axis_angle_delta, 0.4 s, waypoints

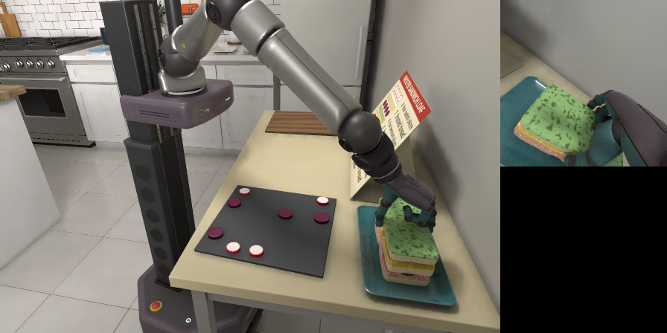R 716 -174 77, 0 0 -100, 97 22 0, 55, tips 16 0 124, 15 96 125, 6 43 73, -10 40 64, -21 39 58. Base. Camera 683 -800 522, -40 78 -47, 90 44 -4

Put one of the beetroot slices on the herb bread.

position: 0.0 0.0 0.0; gripper: 6.7; thumb: -0.1 -0.9 0.0; index: 0.0 0.7 0.0; middle: 0.0 0.0 0.1; ring: 0.0 0.0 0.1; little: 0.0 0.0 0.1
base: 0.0 0.0 0.0
